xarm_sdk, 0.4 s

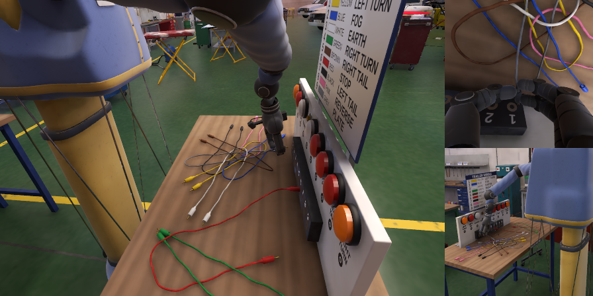R 683 -23 55, 19 17 -97, -23 96 12, 3, tips 0 -16 159, 15 6 160, -15 13 160. Base. Camera 624 -799 538, -16 83 -53, 99 16 -6
arm.set_servo_cartesian([683.5, -23.0, 54.5, 172.6, 12.9, -168.1])
arm.set_gripper_position(16)
arm.move_thumb(0.0, -15.8, 158.9)
arm.move_index(15.2, 6.1, 160.3)
arm.move_middle(-15.2, 13.0, 160.5)
base.move(0.0, 0.0, 0.0)

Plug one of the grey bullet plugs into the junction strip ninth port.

arm.set_servo_cartesian([674.7, -97.5, 93.4, 174.0, 13.0, -171.2])
arm.set_gripper_position(0)
arm.move_thumb(0.0, -10.2, 156.5)
arm.move_index(15.2, 2.6, 158.3)
arm.move_middle(-15.2, 7.9, 158.5)
